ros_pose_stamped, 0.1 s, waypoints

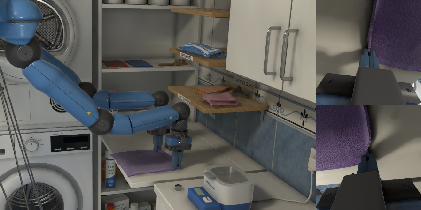R 647 -191 15, -3 1 -100, 100 0 -3, 5. L 641 12 16, -3 0 -100, -99 -10 3, 4. Base. Camera -9 -1657 677, 35 90 -25, 94 -35 3
right_pose: {position: {x: 0.6473, y: -0.1908, z: 0.0154}, orientation: {x: -0.707, y: -0.707, z: 0.007, w: 0.012}}
right_gripper: {position: 0.0049}
left_pose: {position: {x: 0.6411, y: 0.0117, z: 0.0156}, orientation: {x: 0.743, y: -0.669, z: -0.008, w: 0.010}}
left_gripper: {position: 0.0036}
base: {forward: 0.0000, left: 0.0000, turn_left: 0.000}

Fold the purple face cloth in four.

right_pose: {position: {x: 0.6435, y: -0.1917, z: 0.0122}, orientation: {x: -0.707, y: -0.707, z: 0.010, w: 0.013}}
right_gripper: {position: 0.0061}
left_pose: {position: {x: 0.6383, y: 0.0118, z: 0.0134}, orientation: {x: 0.743, y: -0.669, z: -0.007, w: 0.005}}
left_gripper: {position: 0.0059}
base: {forward: 0.0001, left: 0.0000, turn_left: 0.000}
